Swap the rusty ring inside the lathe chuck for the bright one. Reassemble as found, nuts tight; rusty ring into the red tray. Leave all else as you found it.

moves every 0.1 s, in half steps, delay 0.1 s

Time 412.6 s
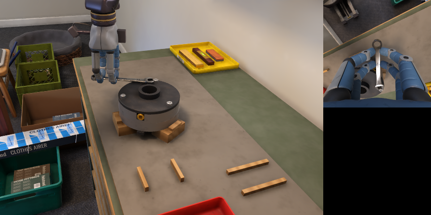C534 R464587421500600500503500600007t518490646i518513645m482513646r482490646e419482351

R511500502
R509500504
R511500504
R511500504
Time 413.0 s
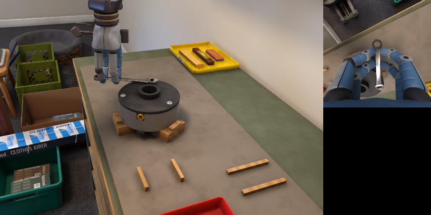C534 R466587421500600500503500600007t518490646i518513645m482513646r482490646e420482351

R511500504
R511500504
R509500502
R500500500
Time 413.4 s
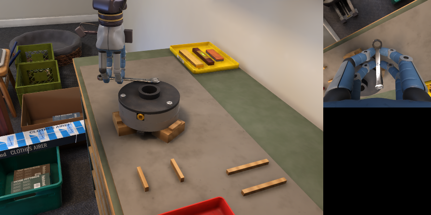C534 R469588422500600500503500600007t518490646i518513645m482513646r482490646e421483352

hold
hold
hold
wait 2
R500498508500510500500
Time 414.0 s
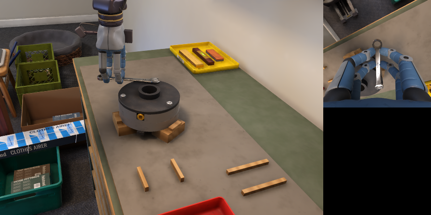C534 R469588422500600500503500600007t518490646i518513646m482513646r482490646e421483352

R500498516500520500500t500521489i500474487m500469482r500529483
R502500524500526500500t500522488i500472486m500468481r500531482
R503500528500528500500m500467480r500531481
R505500532500530500500
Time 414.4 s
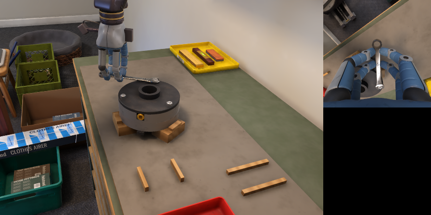C534 R469587426500600500518500598007t518490646i518513645m482513646r482491646e422484354

R507500531500532500500
R509500531500532500500
R511500530500532498500
R513500530500532498500
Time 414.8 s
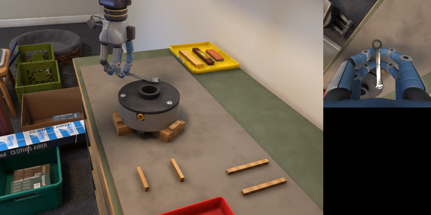C534 R470588433500600500540500591007t518490646i518513645m482513646r482490646e424487359

R513498528500530500500
R515500527500530500500
R516500525502530500500
R515500521502524500500
